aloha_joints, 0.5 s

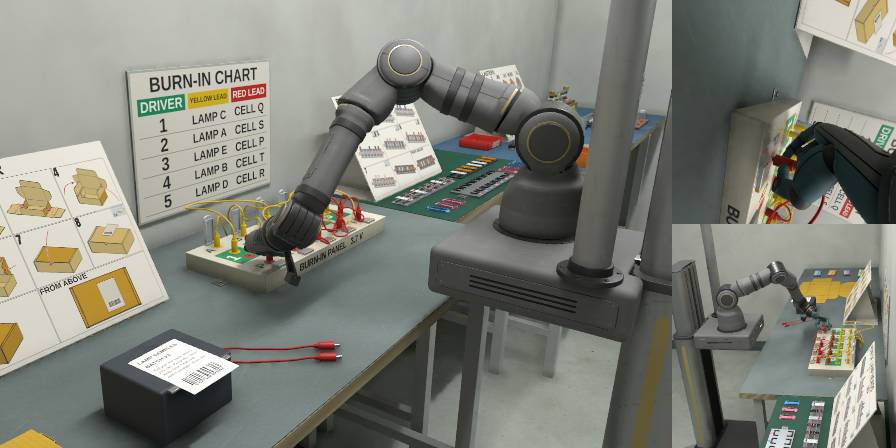R joints -13 64 36 96 68 -82 -103, 499 169 49, 20 -78 -59, 97 25 1, 0, tips 12 33 89, 15 53 91, 5 38 53. Torso joints 582. Base. Camera -213 1069 499, 51 -80 -32, -84 -54 2
[-0.235, 1.114, 0.632, 1.677, 1.195, -1.431, -1.796, 0.00, 0.012, 0.033, 0.089, 0.015, 0.053, 0.091, 0.005, 0.038, 0.053, 0.582, 0.000, 0.000, 0.000]

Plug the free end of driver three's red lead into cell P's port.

[-0.241, 1.130, 0.626, 1.674, 1.192, -1.427, -1.790, 0.01, 0.019, 0.049, 0.079, 0.019, 0.035, 0.079, 0.005, 0.038, 0.053, 0.581, 0.000, 0.000, 0.000]
